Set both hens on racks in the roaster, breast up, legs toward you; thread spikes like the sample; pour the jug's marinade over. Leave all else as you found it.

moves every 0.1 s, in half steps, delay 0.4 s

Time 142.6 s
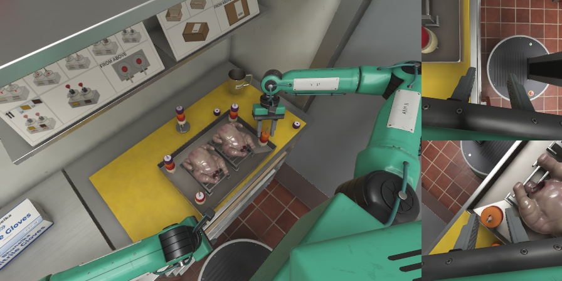C558 R551687369503591458400500493042e636613366 L496696280536590524556500417049e396626225

R576518552502500500506
R588536555
R590540555
R586544554
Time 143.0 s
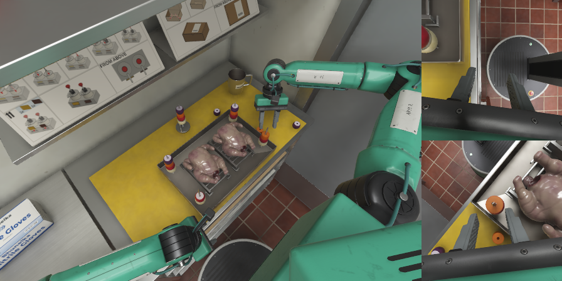C558 R553679375503591458400500493045e638612365 L496696280536590524556500417049e396626225

R584546554
R584548554
R580546553
R564536541
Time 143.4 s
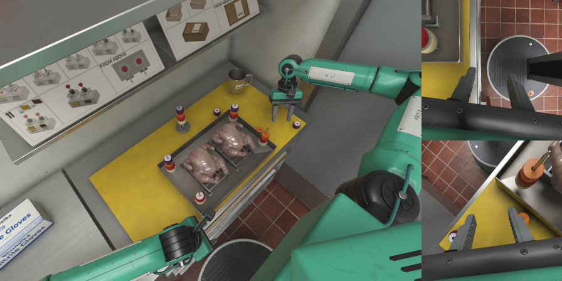C558 R571685387502591458400500493051e646614359 L497696280536590524556500417049e396626225

R547524529
R524510514
hold
hold
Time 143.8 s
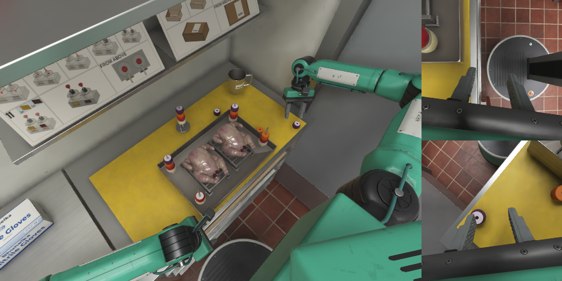C558 R589696399503591458400500493051e648615357 L496696280536590524556500417049e396626225

hold
R498512489
R500528482
R501538478
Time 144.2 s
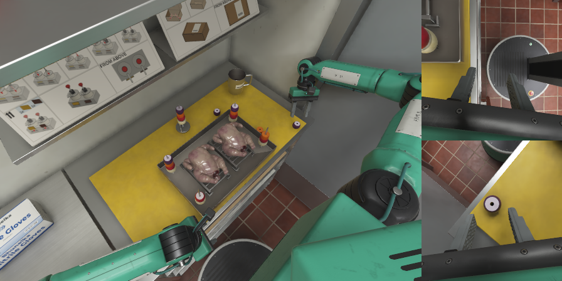C558 R595699403503591458400500493051e648616357 L496696280536590524556500417049e396626224

R499538477
R501534480
R502524484500500500479
R500512490
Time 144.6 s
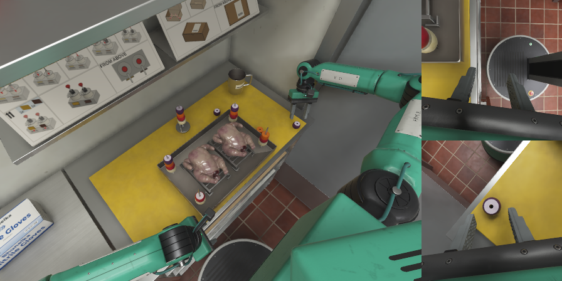C558 R595702402503591458400500493051e648616357 L496696280536590524556500417049e396626225

R499504494
hold
hold
hold
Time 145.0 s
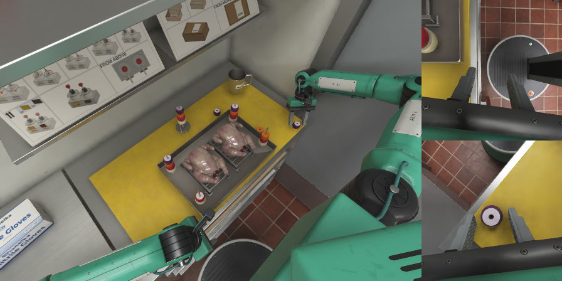C558 R595710398503591458400500493043e647616358 L496696280536590524556500417049e396626225

hold
R499482496
R491462494
R469442485
R445432473
R433430468
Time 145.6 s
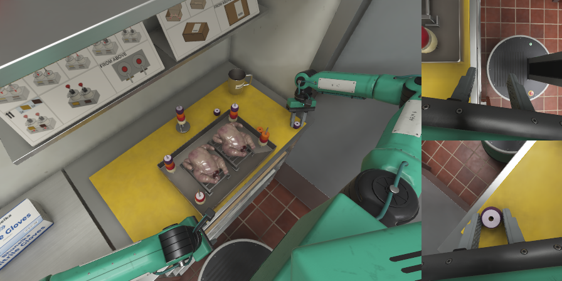C558 R595710398503591458400500493034e647616358 L496696280536590524556500417049e396626225

R429428468
R429430468
R429428469498500502500
R429428468
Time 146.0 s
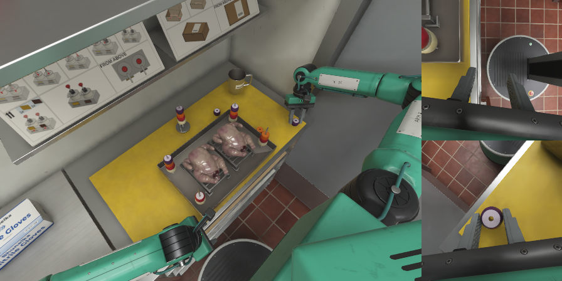C558 R589700395503591458400500493034e649616356 L497696280536590524556500417049e396626224

R428428467
R429430468
R435434469
R448446476
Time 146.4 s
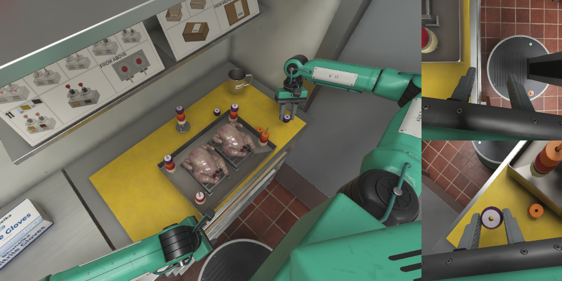C558 R574685389503591458400500493034e646615358 L496696280536590524556500417049e396626225

R463462481e474488517
R482480490e482488508
hold
hold
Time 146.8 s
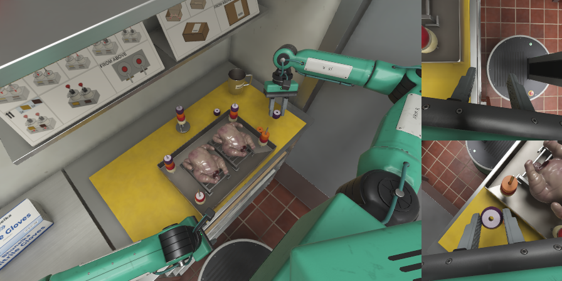C558 R559671383503591458400500493034e640613363 L496696280536590524556500417049e396626225

hold
R493500476
R488504454
R487508442
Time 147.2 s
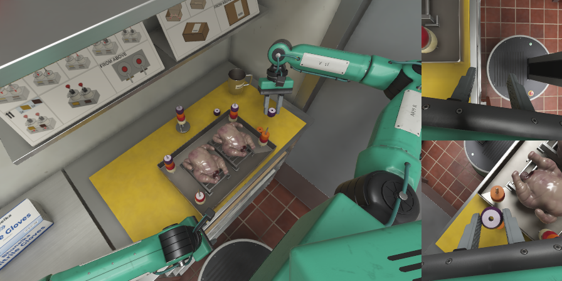C558 R554666381503591458400500493034e638611365 L496696280536590524556500417049e396626225

R489514442
R492520463
R497524485
R501532496
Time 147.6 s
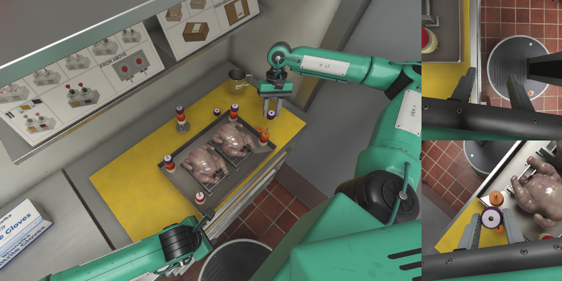C558 R553667377503591458400500493034e638612365 L496696280536590524556500417049e396626225

R500538498
R500544498
R500544498502500498511
R500528498
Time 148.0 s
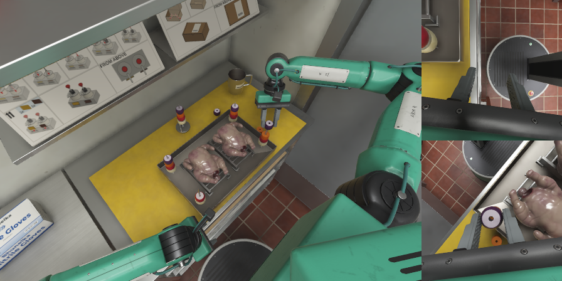C558 R551671369503591458400500493034e639613365 L496696280536590524556500417049e396626225

R500510498500500500500
hold
R500498498
hold
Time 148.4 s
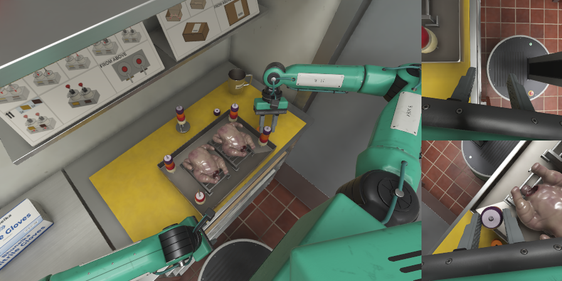C558 R551680369503591458400500493034e638614365 L496696280536590524556500417049e396626225

hold
hold
R498480510
R498466526500502500500
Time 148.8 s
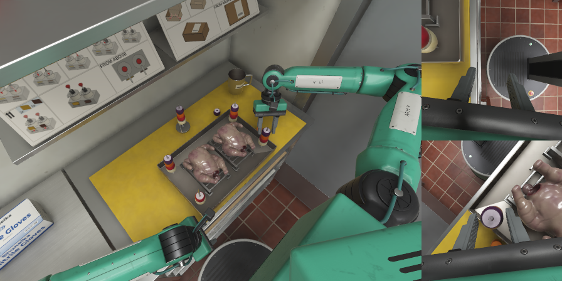C558 R551682369503591458400500493045e637614365 L496696280536590524556500417049e396626225

R499472539500512500500
R502492544500526500503
R508528547502550500500
R513562552502570500500
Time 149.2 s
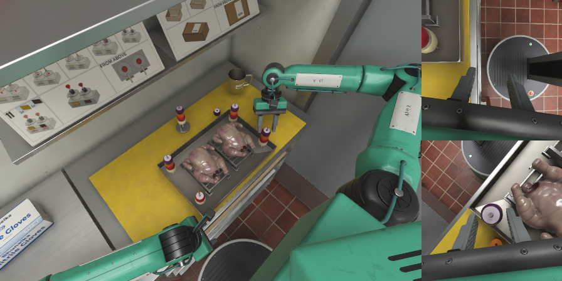C558 R551679371503591458400500493045e637614366 L496696280536590524556500417049e396626225

R518580555500582500500
R516580555500582500500
R514566546502568500500
R509546533502548500500
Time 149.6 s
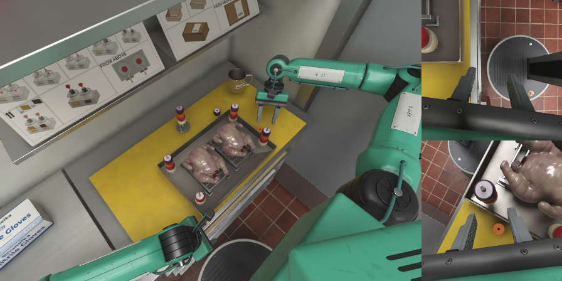C558 R552682381492591459402500520048e639614365 L496696280536590524556500417049e396626225

R505524515502526500500
hold
R500498498
hold
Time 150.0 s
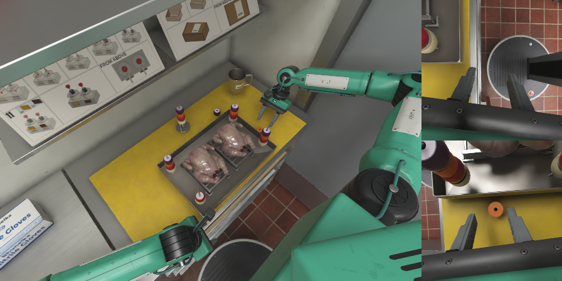C558 R555697392472590468426500567048e644616361 L497696280536590524556500417049e396626225

R499500496
R496512491
R491526488500500498500
R487536485
R487540485e482502516
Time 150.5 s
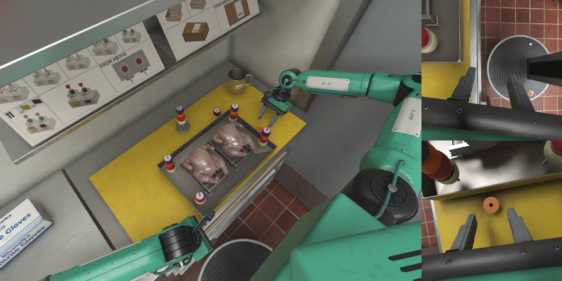C558 R555699394469590471431500572048e644616360 L496696280536590524556500417049e396626225

R489534485e480502514
R492522488e485500511
R496512491
hold
